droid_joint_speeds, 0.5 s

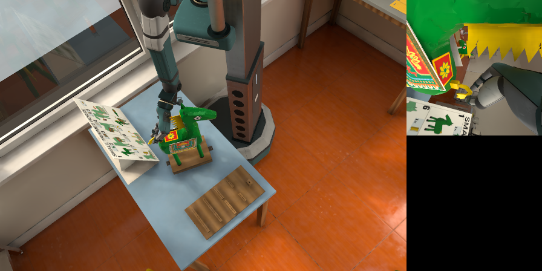R joints -87 63 113 -60 -58, 113 571 995, 54 54 -64, -63 77 11, 7, tips 15 31 124, 15 63 125, 7 43 74. Torso joints 878. Base. Camera -453 986 2108, 29 -39 -88, -92 -37 -14

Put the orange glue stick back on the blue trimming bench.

[0.07, -0.27, 0.18, 0.08, -0.02, 0.93, 0.000, 0.000, 0.000, 0.000, 0.000, 0.000, 0.000, 0.000, 0.000, 0.000, 0.000, 0.000, 0.000]
